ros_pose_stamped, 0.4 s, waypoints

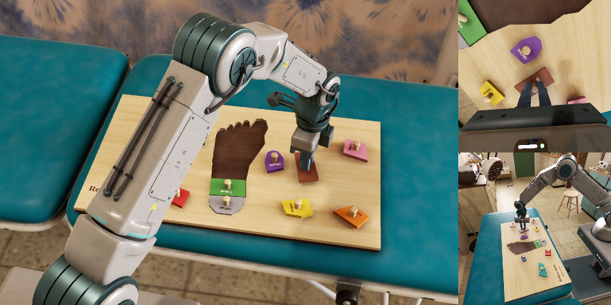R 572 -260 775, 0 0 -100, 97 -23 0, 13. Camera -279 -288 1733, 65 15 -74, 21 -98 -1
pose: {position: {x: 0.5718, y: -0.2597, z: 0.7751}, orientation: {x: 0.784, y: 0.621, z: 0.003, w: 0.001}}
gripper: {position: 0.0134}

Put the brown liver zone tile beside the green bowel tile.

pose: {position: {x: 0.5686, y: -0.2450, z: 0.8051}, orientation: {x: 0.855, y: 0.518, z: -0.001, w: 0.000}}
gripper: {position: 0.0004}
